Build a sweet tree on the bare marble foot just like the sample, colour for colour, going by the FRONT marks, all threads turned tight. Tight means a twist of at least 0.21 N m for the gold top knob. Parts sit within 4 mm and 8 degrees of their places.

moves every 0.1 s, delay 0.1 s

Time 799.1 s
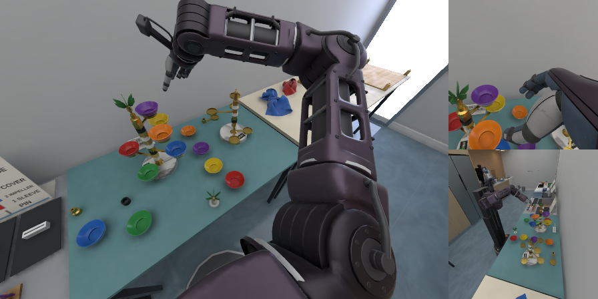C549 R455549355445584501495496600057t513506604i520575605m505575605r491534555l482532550e547525330 E464549

R442499457499498499500m500498500e446465493
R441499456499498499500e442465487
R442500457e441473485
R443502458499499500500e440481484
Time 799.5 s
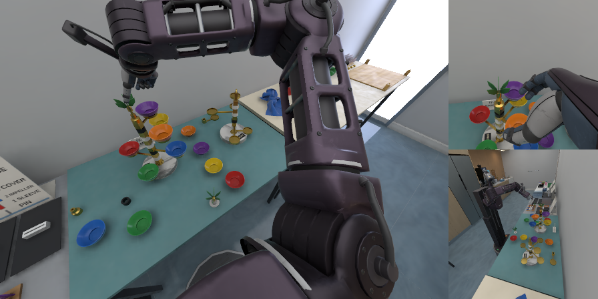C549 R437549341446584498493498600055t513506604i520573606m505573605r491534555l482532550e532515327 E464549

R447509461499499500500e444493487
R454519465499498500500e450503490
R465535473e460512495
R475548481e467519499
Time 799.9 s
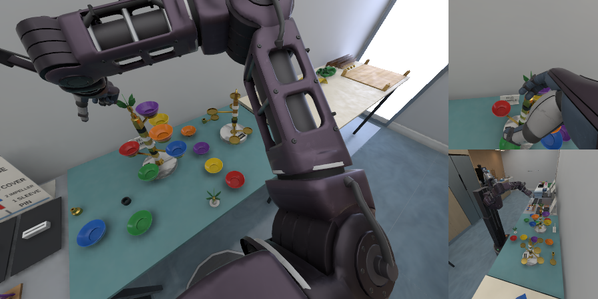C549 R418554328447585497492499600054t513506604i520573606m505573605r491534555l482532550e511511322 E464549

R483560487e472527504
R488567490500499500500e475533506
R490571491e477543509
R490571491e477547507
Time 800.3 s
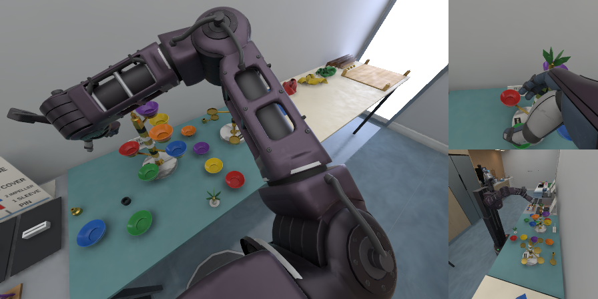C549 R412576323447585496491499600054t513506604i520573606m505573605r491534555l482532550e500520323 E464549

R490571491e477549504
R490571491e478549500
R490571491500500500500e482557499
R491571491
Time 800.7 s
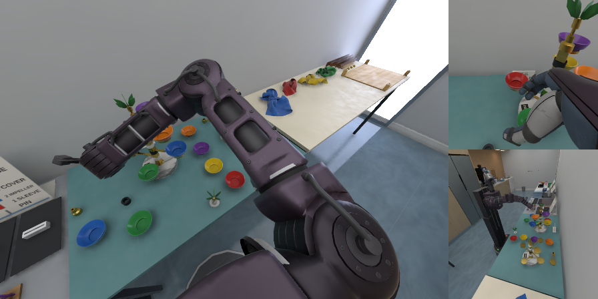C549 R408603320447585496491499600054t513506604i520573606m505573605r491534555l482532550e491538324 E464549

R491571492e491571494
R491570492e494572489
R491564493500500500500e500569486
R492556493e500556483
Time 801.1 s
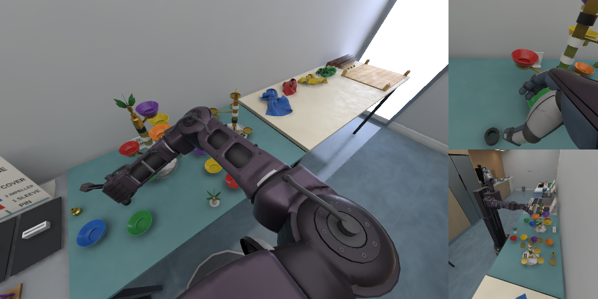C549 R404629317447585495491500600054t513506604i520573606m505573605r491534555l482532550e486562322 E464549

R495541495e501542485
R497528497e501527489
R498513499
hold
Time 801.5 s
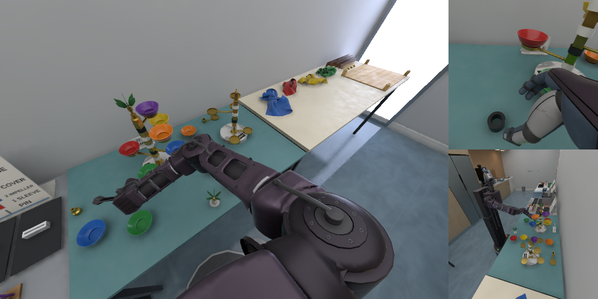C549 R402644316448585495490500600054t513506604i520573606m505573605r491534555l482532550e486580316 E464549

R500500499
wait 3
R498504499t500504500i500496500m500496500
R494509499t500511500e499511492
R489517498500499500500t500503500e496519485
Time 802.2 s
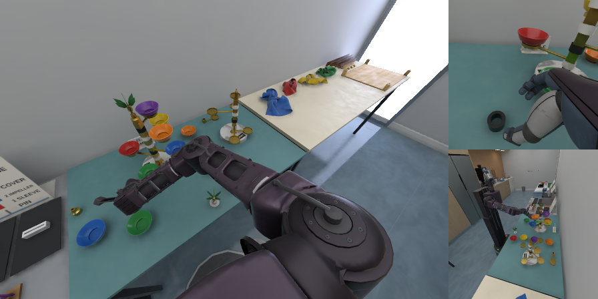C549 R402645316447585495490500600053t513506604i520572606m505572605r491534555l482532550e486581315 E464549

R485523498t501511499i500495499m500494499e494524479
R484526498t500497500i500499500m500499500e491526474
R484525498500500501500i500501500m500501500e490524471
R487521498e490518474
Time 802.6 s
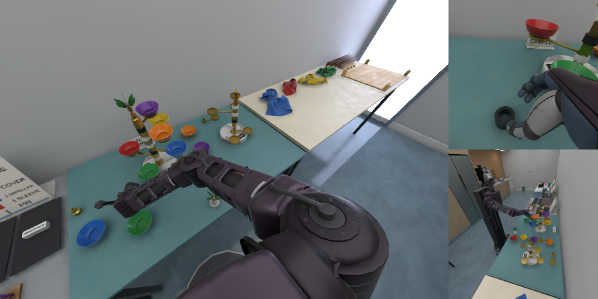C549 R397653316448585494489500599038t513515604i520567605m505566605r491534555l482532550e483589308 E464549

R490517498t500498500e491513477
R493511498e494510483
R496507499e497507488
R498503499e498504494
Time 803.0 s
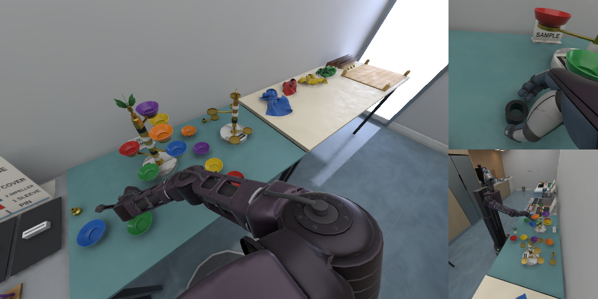C549 R393660315447585494489500599046t513510604i520569605m505568605r491534555l482532550e480595299 E464549

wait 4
Rm500500501
R500500500
hold
Rm500501500
hold
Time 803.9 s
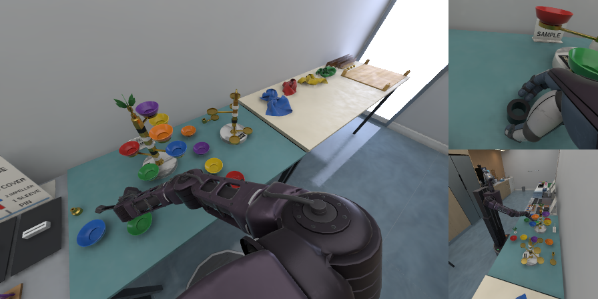C549 R393661315447585495490500599046t513510604i520569605m505568605r491534555l482532550e480596298 E464549

hold
Rt500505500i500495500m500495500
hold
Rt500505500i500495500
Rt500504500i500495500m500495500
Rt500504500i500495500m500495500
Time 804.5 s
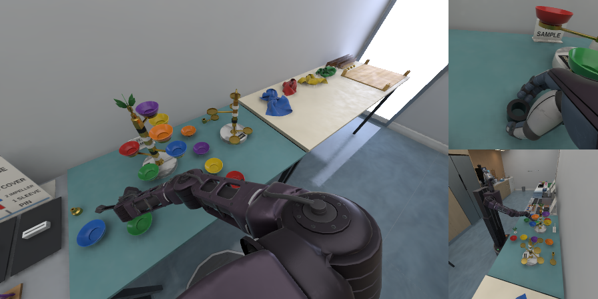C549 R393661315447585495490500599037t513515604i520564605m505564605r491534555l482532550e480596298 E464549

Ri500495500m500495500
Rt500504500i500495500m500495500
Rt500502500i500499500m500499500
Rt501509498i499497499m499497499r500500499l500501499
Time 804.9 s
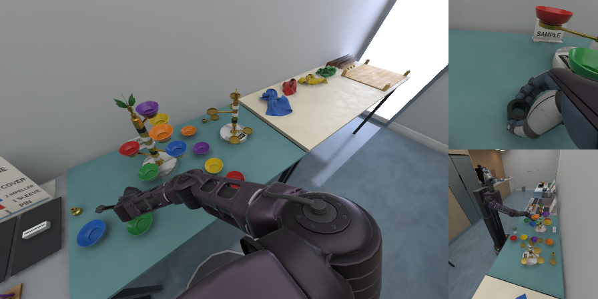C549 R393661315447585495490500599030t513517604i520559606m506560605r491534555l482532550e480596298 E464549

Rt501516496i499493498m499494497r500500497l501500498
Rt501518495i499492497m499492497l501500498
Rt500511498i500494499m500495499r500500498l501500498
Rm500495499r500500498l501500498
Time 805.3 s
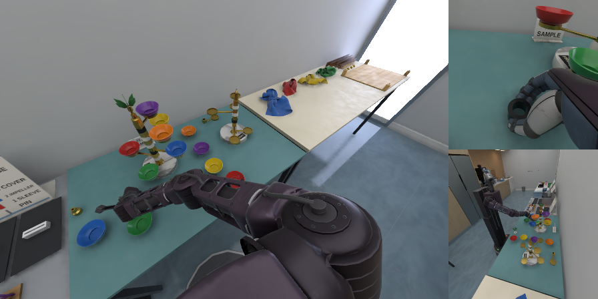C549 R393661315447585494490500599027t513519604i520558605m505559605r491534553l482533548e480596298 E464549

Rr500500498l500500498
Rt501511498r500500498l500500498
hold
R500496499r500501498l500501498
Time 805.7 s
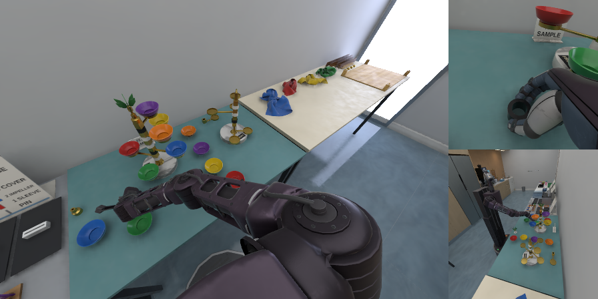C549 R393661315447585494490500599028t512518604i520558605m505559605r492534550l482533545e480596298 E464549

R501491499e505500506
R501481500e508500511
R503473501r500501498l500501499
R506463504500499500500
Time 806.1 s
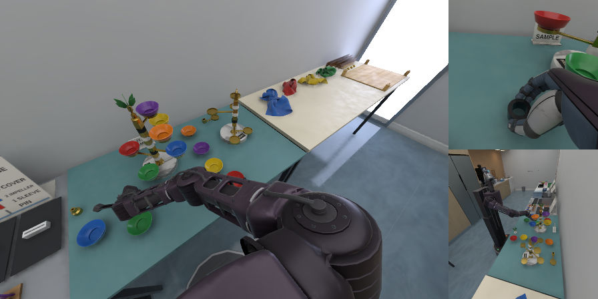C549 R393656315447585494490500599028t512519604i520558605m505560605r492535549l482534544e481596300 E464549

R512456507500498500500t502512497i499494498m500494498
R519450512500497500500t502514497i499493498m500493498r500501499l500501500e525477539
R526446516500497500500t502515496i499492498e529470543
R531444519500496500500t501516496m500492497e532467542
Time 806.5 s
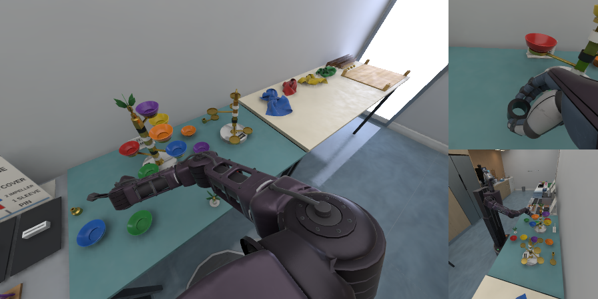C549 R398640319447585493487500599027t513519604i520558605m505559605r492536547l482535543e488591311 E464549

R533443520500496500500t501518496i498490498m500491498e536467538
R533443520500495500500e537467533
R533443520500495499500e538466529
R534443520499495499500e538465525
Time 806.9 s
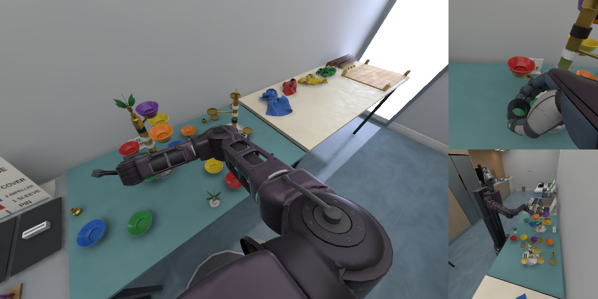C549 R410619326447584491482500598027t513519604i520558605m506559606r492536547l482535543e500579325 E464549

R534442520499496499500e538465521
R534442520500496500500e538459518
R533443520500495500500e539460514
R533442521500495500500e539461510
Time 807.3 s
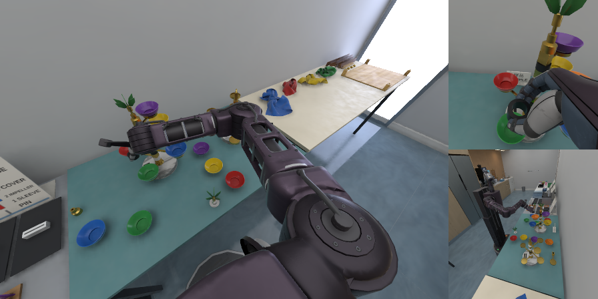C549 R424596335448585488476500597027t513519605i519558605m506559606r492536547l482535543e518562335 E464549

R533442520499495500500e539466506
R533442520500496500500
R533442520500496500500
R533443520500496499500
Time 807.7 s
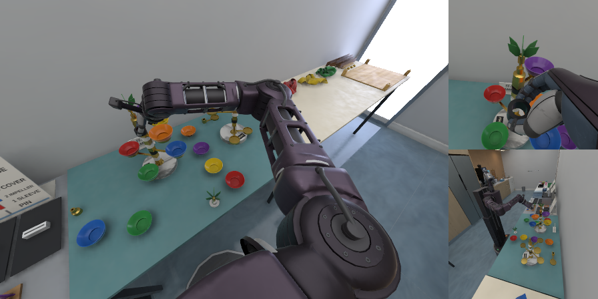C549 R435577342449584485471500596027t513519605i519558605m506559606r492536547l482535543e529553336 E464549

R533443520500495499500t501513497i500494498m499494497e533469495
R530448517500496500500e530468493
R526454515500497500500
R519467510500498500500m500493498
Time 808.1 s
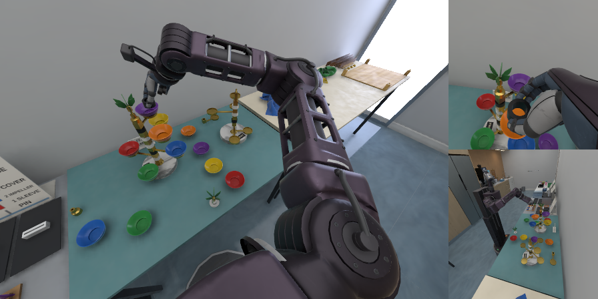C549 R447557349450585482466500594027t513519604i520558605m505559605r492536547l482535543e541541335 E464549

R512477507500498499500
R505489503
hold
R500499499
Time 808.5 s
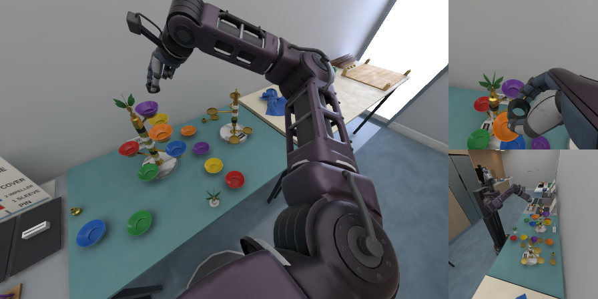C549 R451549352451585481464500593027t513519604i520558605m505559605r492536547l482535543e544537334 E464549

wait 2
B503497500
B510489500
B520477500
B529466500
